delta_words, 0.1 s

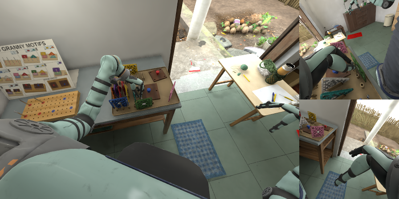R 449 442 176, -43 90 0, 0 0 100, 81, tips 13 -10 103, 18 89 104, 3 90 105. L -69 503 335, 9 89 -44, -98 -1 -21, 0, tips 12 -32 105, 13 -46 106, 6 -37 57. Base. Head 20 54. Camera 617, -2 85 52, 100 3 0

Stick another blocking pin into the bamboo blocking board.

R right 0t500500500i500500500 L left 4 up 48 ccw 3t501492498i501508498m500500500
